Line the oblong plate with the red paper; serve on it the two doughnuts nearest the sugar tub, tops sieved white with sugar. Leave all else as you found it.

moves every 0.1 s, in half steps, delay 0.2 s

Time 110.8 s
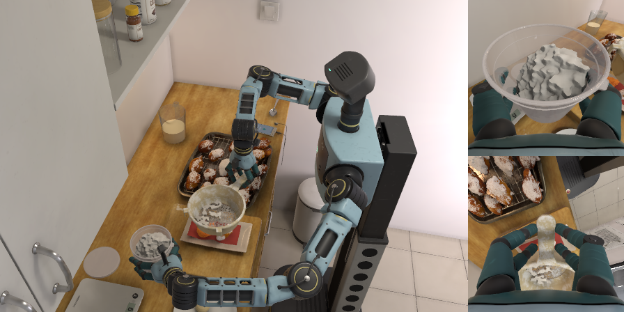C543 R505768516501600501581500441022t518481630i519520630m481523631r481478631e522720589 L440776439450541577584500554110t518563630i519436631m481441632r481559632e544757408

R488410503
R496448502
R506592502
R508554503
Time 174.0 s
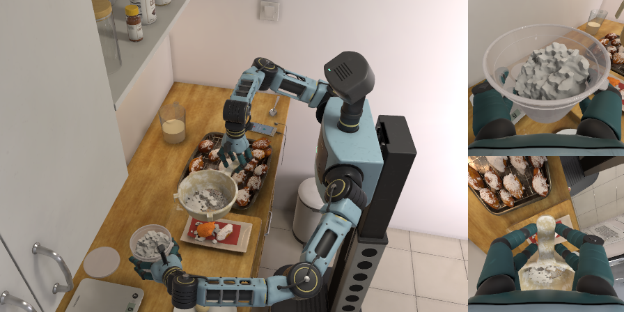C543 R500755516501600501581500441022t519481630i519519630m481522630r481478631e524712587 L441776439450541577584500554110t518563630i519436631m481441632r481560631e544757408

hold
hold
hold
hold
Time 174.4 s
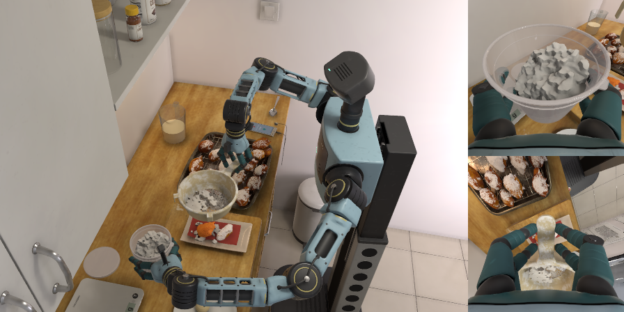C543 R500755516501600501581500441022t519481630i519519630m481522630r481478631e524712587 L441776439450541577584500554110t518563630i519436631m481441632r481560631e544757408

hold
hold
hold
hold
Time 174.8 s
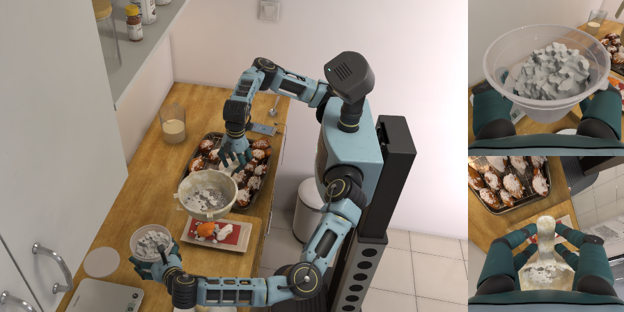C543 R500755516501600501581500441022t519481630i519519630m481522630r481478631e524712587 L441776439450541577584500554110t518563630i519436631m481441632r481560631e544757408

hold
hold
hold
hold
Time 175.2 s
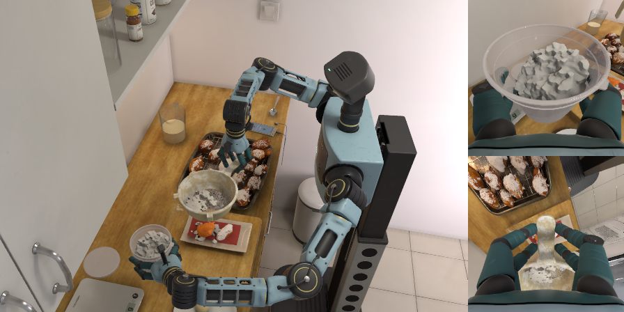C543 R500755516501600501581500441022t519481630i519519630m481522630r481478631e524712587 L441776439450541577584500554110t518563630i519436631m481441632r481560631e544757408

hold
hold
hold
hold
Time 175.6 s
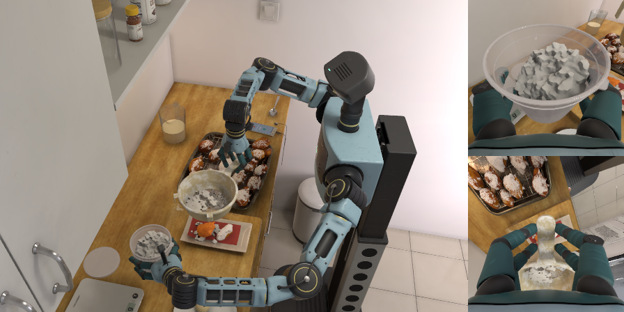C543 R500755516501600501581500441022t519481630i519519630m481522630r481478631e524712587 L441776439450541577584500554110t518563630i519436631m481441632r481560631e544757408

hold
hold
hold
hold
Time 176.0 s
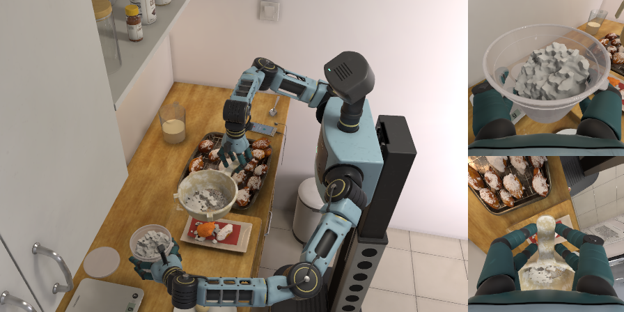C543 R500755516501600501581500441022t519481630i519519630m481522630r481478631e524712587 L441776439450541577584500554110t518563630i519436631m481441632r481560631e544757408

hold
hold
hold
hold
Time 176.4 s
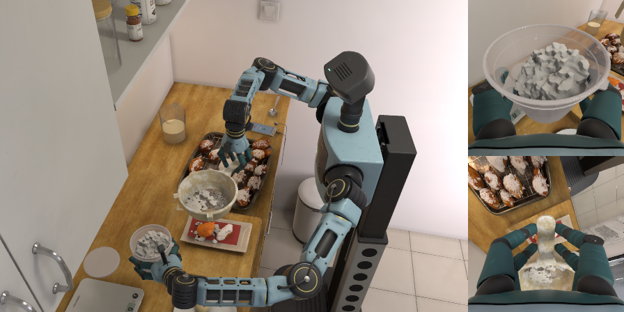C543 R500755516501600501581500441022t519481630i519519630m481522630r481478631e524712587 L441776439450541577584500554110t518563630i519436631m481441632r481560631e544757408

hold
hold
hold
hold
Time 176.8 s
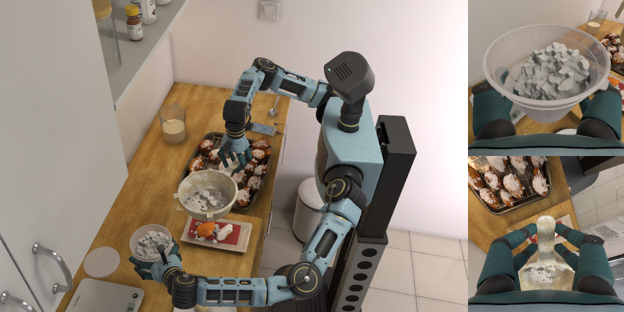C543 R500755516501600501581500441022t519481630i519519630m481522630r481478631e524712587 L441776439450541577584500554110t518563630i519436631m481441632r481560631e544757408

hold
hold
hold
hold
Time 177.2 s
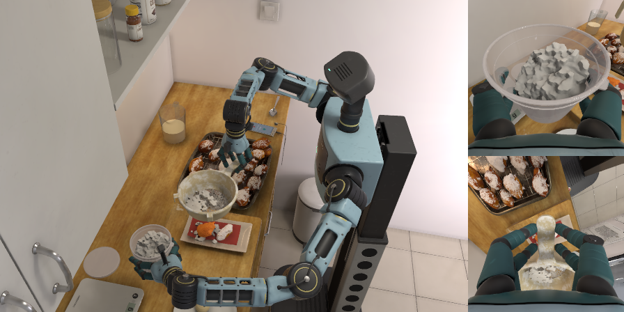C543 R500755516501600501581500441022t519481630i519519630m481522630r481478631e524712587 L441776439450541577584500554110t518563630i519436631m481441632r481560631e544757408

hold
hold
hold
hold
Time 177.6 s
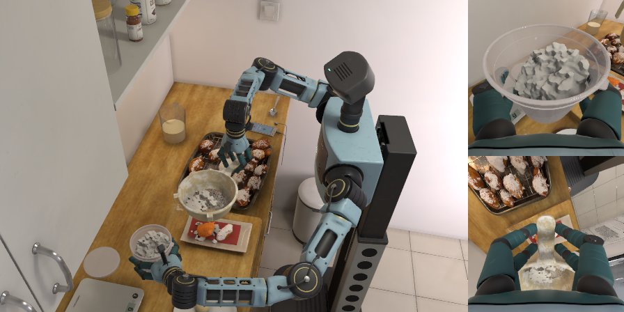C543 R500755516501600501581500441022t519481630i519519630m481522630r481478631e524712587 L441776439450541577584500554110t518563630i519436631m481441632r481560631e544757408

hold
hold
hold
hold
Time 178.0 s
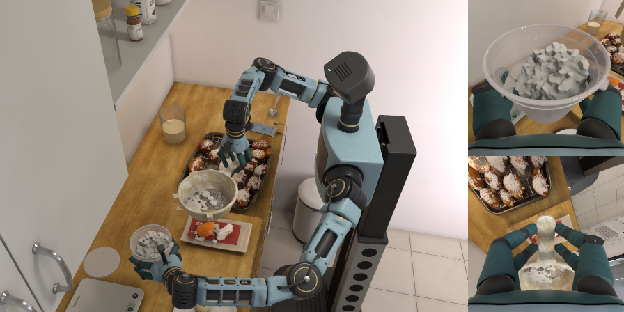C543 R500755516501600501581500441022t519481630i519519630m481522630r481478631e524712587 L441776439450541577584500554110t518563630i519436631m481441632r481560631e544757408

hold
hold
hold
hold
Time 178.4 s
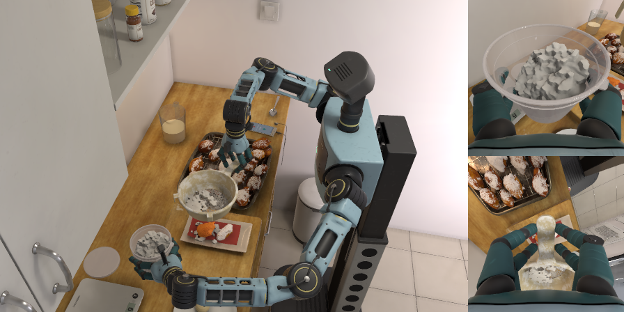C543 R500755516501600501581500441022t519481630i519519630m481522630r481478631e524712587 L441776439450541577584500554110t518563630i519436631m481441632r481560631e544757408

hold
hold
hold
R506500515499502502500
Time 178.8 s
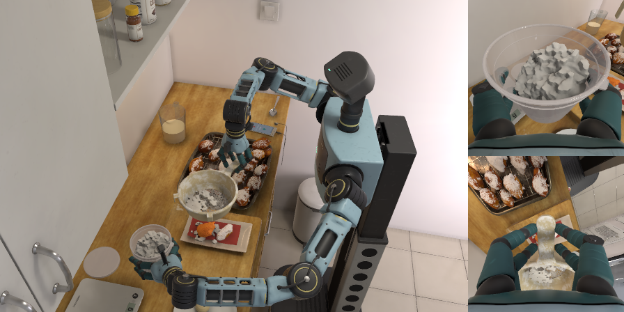C543 R500755516501600501581500441022t519481630i519519630m481522630r481478631e524712587 L441776439450541577584500554110t518563630i519436631m481441632r481560631e544757408

R508502532499504502500
R512508560499508502500
R516512586498512499500
R521516613498516499500
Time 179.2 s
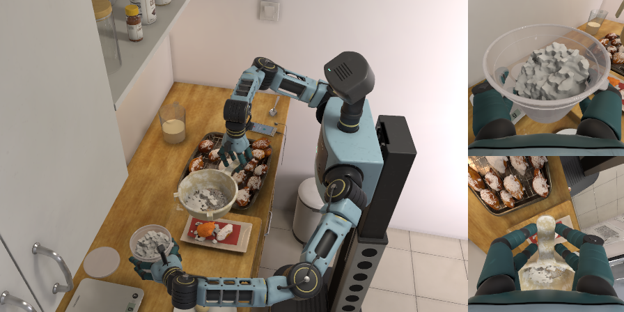C543 R500756517500600501580500440022t519481630i519519630m481522630r481478631e524713589 L441776439450541577584500554110t518563630i519436631m481441632r481560631e544757408

R525520631500518500500
R527522641500520500500
R528524643501520498500
R526522645501520498500
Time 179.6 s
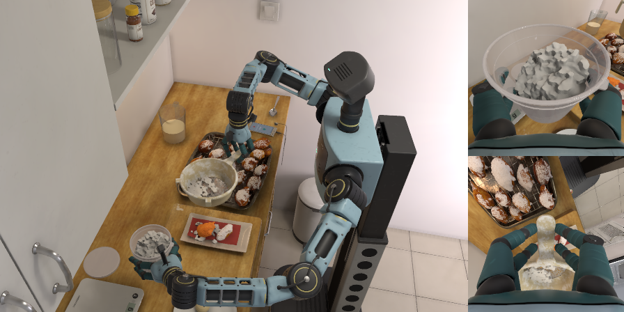C543 R502758533500600500575500434022t519481630i519519630m481522630r481478631e528715605 L441776439451541577584500554110t518563630i519436631m481441632r481560631e544757408

R526522645501520498500
R526522645501520498500
R528524646501520498500 L505496504
R528524646501520498500 L501498511500498500500
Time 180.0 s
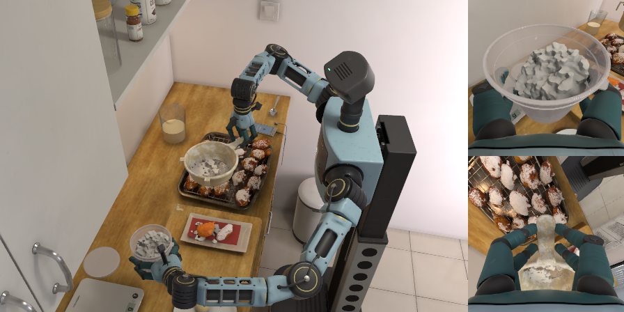C543 R506762557500600500567500426022t519481630i519519630m481522630r481478631e539719625 L441776439450541577584500554110t518563630i519436631m481441632r481560631e544757408

R528524646501520498500 L498500522500496500500
R526524645501520498500 L491502544500492500500
R526524645501520498500 L487504566500490500500
R526524645503520500500 L481508586500488500500
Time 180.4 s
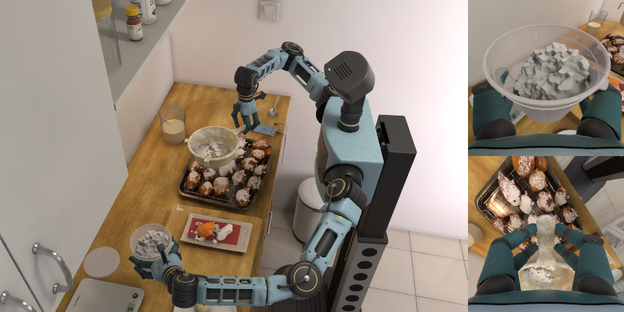C543 R510766581501600500558499419022t519481630i519519630m481522630r481478631e557726640 L440776440450541576584500555110t518563630i519436631m481441632r481560631e544757408

R527524648503522500500 L478510600502486501500
R527524648503520500500 L476510606502484501500e482508516
R526522645503520500500 L475510607502482501500
R528522643503520500500 L475510610500482500500
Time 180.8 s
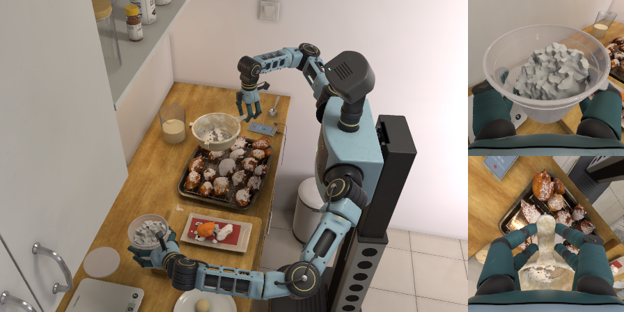C543 R514771605502600500548499413022t519481630i519519630m481522630r481478631e575731648 L437778452445541573580500560110t518563630i519436631m481441632r481560631e544759409

R526522645502522501500 L475510610500482500500
R526524645502522501500 L475510610502482501500
R526524645502520501500e542512498 L474512609502482501500
R526524645503520500500e530512498 L475512607502484501500
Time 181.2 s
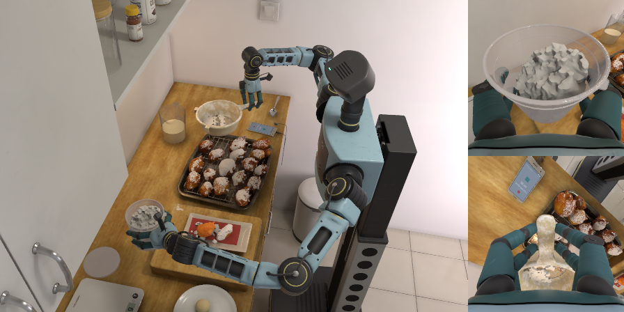C543 R518775629503600500538499407022t519481630i519519630m481522630r481478631e589734649 L431780470438542567573500568110t518563630i519436631m481441632r481560631e540760413

R528522643503520500500e518510499 L476516606500484503500
R528522643503520500500e508504499 L477520601500484503500
R526522642502520501500e497500500 L481528596500484503500
R527524641502520501500e486498502 L484538592500484500500
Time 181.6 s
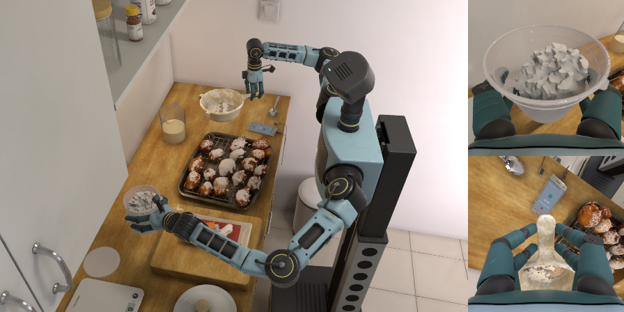C543 R522779653503600500526499404022t519481630i519519630m481522630r481478631e596736649 L426783488432541561566500575110t518563630i519436631m481441632r481559631e532762420

R525528637503520500500 L488546587500484500500
R521540620504516501500 L486552583500484500500
R515554601504514501500 L487556579502484501500
R508572575 L490558571502486501500
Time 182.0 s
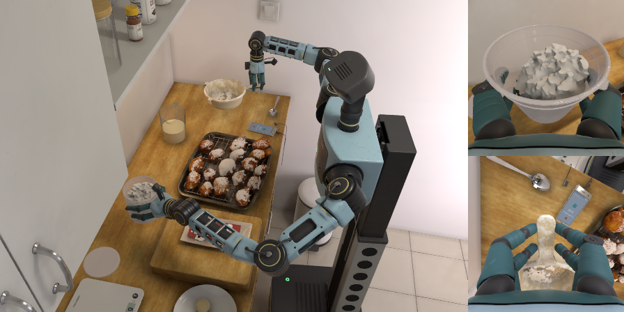C543 R525784677504600498515498401022t519481630i519519630m481522630r481478631e595736649 L422790504427541554560500580110t518563630i519436631m481441632r481560631e526766431

R504584554504506498500 L493560561502486501500
R500586536 L497560543
R498580522 L499562527
R499566512 L501556511499496502500
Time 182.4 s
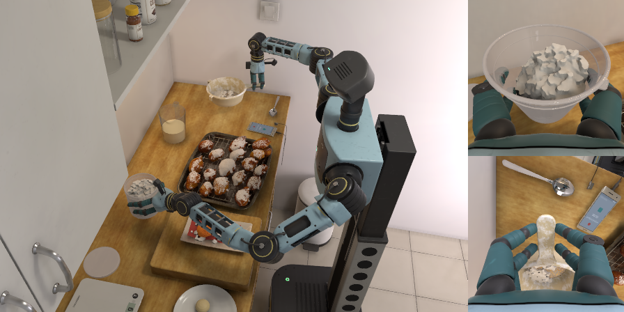C543 R527795692505600499509498400022t519481630i519519630m481522630r481478631e588736649 L420799517423541548553500585110t518563630i519436631m481441632r481559631e525773445

R501552506 L503548502
R502538501 L506534499
R503528500 L505524496
R502518497 L504512498
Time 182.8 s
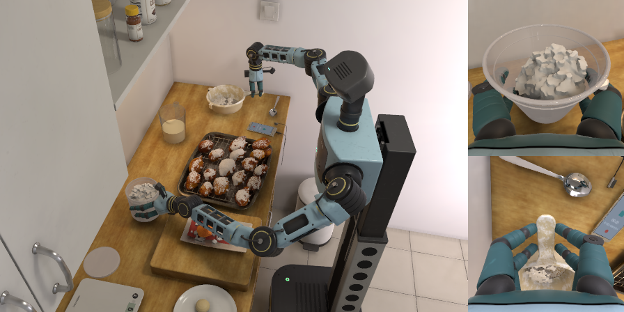C543 R526808695506600500508499400022t519481630i519519630m481522630r481478631e583738649 L419810521421541546550500586110t518563630i519436631m481441632r481560631e526777452

R502512497t500519492i501470485m501467484r501535482 L504508498i500554501m500554495r500445495
Rt500507498i500489496m500488496r500513496 Lt500474504i500537505m500537501r500462501
Rt500499500i500501500m500501500r500499500 Lt500499500i500506501m500503500r500496500
Rt500497500i500503500m500503500r500497500 Lt500516493i500486492m500481491r500518492
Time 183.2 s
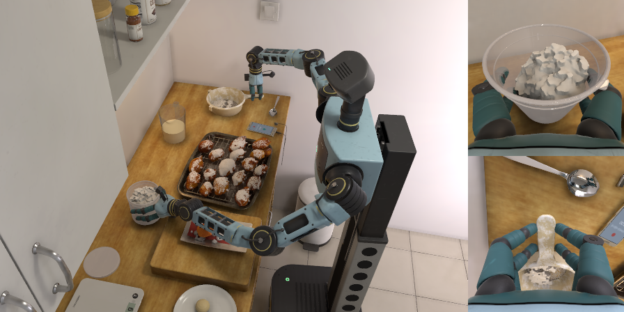C543 R526812695505600500508500400022t519481630i519520630m481523630r481478631e583739649 L419814521421541546550500587110t518563630i519436631m481441632r481560631e526778454

Rt500495500i500504500m500504500r500495500 Lt500518492i500483491m500478490r500522490
Rt500490500i500509500m500508500r500492500 Lt500518491i500482489m500478489r500522489
Lt500507497i500491495m500490495r500510495
Ri500505500m500503500r500497500 Lt500501499i500497498
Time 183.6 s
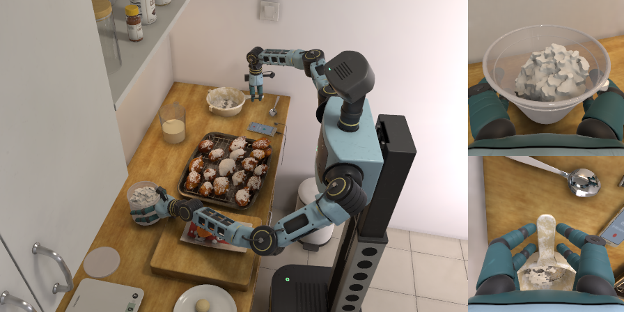C543 R526812695505600500508500400029t519478631i519523631m481526631r481475631e582739649 L419814521421541546550500587112t518575625i519427626m481429627r481571627e526778454

Rt500498500 Lt500498501
L501498498i500501501r500499501
hold
Lm500501500
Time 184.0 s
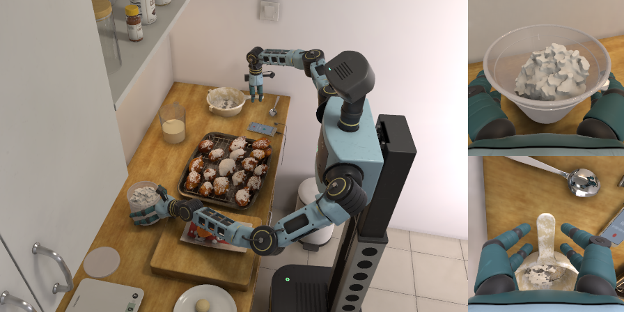C543 R526812695505600500508500400044t519469631i519530631m481531631r481469631e582739649 L419814521421541546550500587112t518581621i519419621m481419621r481581621e526778454

hold
hold
hold
hold
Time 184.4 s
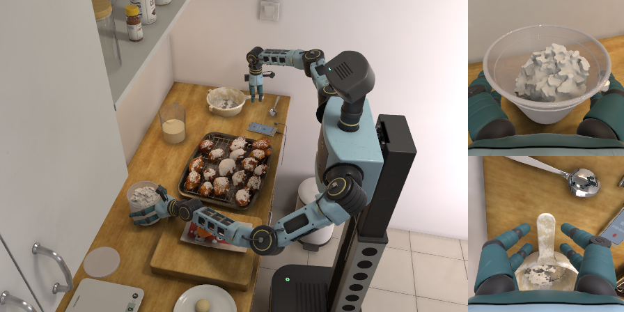C543 R526812695505600500508500400044t519469631i519530631m481531631r481469631e582739649 L419814521421541546550500587112t518581622i519420622m481420622r481581622e526778454

R501498493 L502498494
R501496493
hold
R501496496
